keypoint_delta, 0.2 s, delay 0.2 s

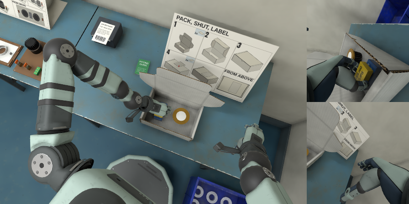R 282 709 94, 0 100 0, 58 0 82, 81, tips 13 -10 103, 18 89 104, 3 90 105, -11 90 102. L 26 931 256, 13 94 31, -93 0 36, 35, tips 12 -14 104, 18 -62 106, 3 -62 106, -11 -61 102. Base. Camera 1777, -1 95 30, 100 1 0

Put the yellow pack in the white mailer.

R500500499500500501500499501 L500503499514501496487501506t500496500i500502500m500501500r500501500 B500500500
